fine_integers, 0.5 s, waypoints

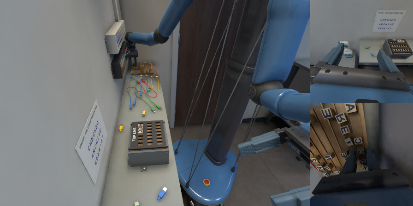R 277 -697 40, 0 0 -100, 93 -36 0, 30. L 402 455 292, 84 -33 -42, -43 -89 -16, 94. Base. Camera 620 515 552, -32 -74 -59, -91 42 -3
27719,-69663,3963,-25828,-17789,10,3022,40219,45467,29238,24680,-6936,16268,9400,0,0,0

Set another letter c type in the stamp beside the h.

27680,-69659,3685,-25809,-17825,8,1322,40184,45488,29245,24676,-6931,16271,9400,0,-11,-1
